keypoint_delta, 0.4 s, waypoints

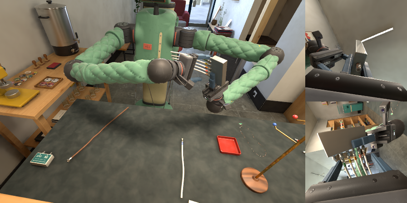R 216 282 543, 88 16 45, -12 99 -11, 87. L 263 288 515, -34 -93 -14, 80 -36 48, 22. Camera 1407, 2 65 76, 100 -3 0

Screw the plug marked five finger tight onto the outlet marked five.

R541511526500502501499501501 L501499502482507489517491510
